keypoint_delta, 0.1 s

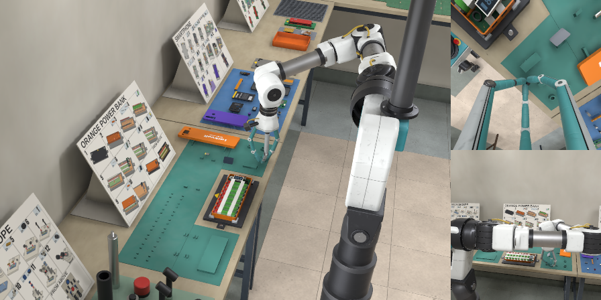R 199 1203 1788, 1 100 9, -5 -9 99, 4, tips 0 -6 199, 9 4 199, -9 4 199. Base. Camera 1227, 3 55 84, 100 -6 0

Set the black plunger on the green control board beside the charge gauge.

R499517458496480595497466582t500500500i496500499m504500499 B500500500
